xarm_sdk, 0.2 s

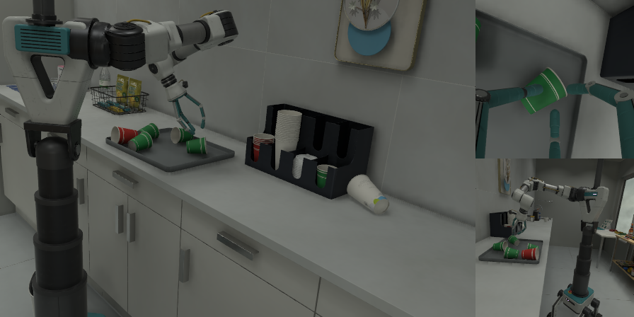R 546 -353 1008, 3 -52 -85, -83 -48 27, 40, tips 0 -27 199, 23 13 199, -22 13 199. Base. Camera -1255 -538 1486, 95 0 -31, 3 -100 8
arm.set_servo_cartesian([546.4, -352.6, 1007.8, 162.7, -26.8, -51.8])
arm.set_gripper_position(193)
arm.move_thumb(0.0, -26.6, 199.0)
arm.move_index(22.8, 13.3, 199.0)
arm.move_middle(-22.4, 13.0, 199.3)
base.move(0.0, 0.0, 0.0)

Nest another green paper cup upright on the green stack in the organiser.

arm.set_servo_cartesian([547.4, -363.4, 1013.8, 172.2, -12.7, -55.3])
arm.set_gripper_position(150)
arm.move_thumb(0.0, -22.7, 199.0)
arm.move_index(19.3, 10.9, 198.9)
arm.move_middle(-18.8, 10.7, 199.3)
base.move(-0.1, 0.0, 0.0)
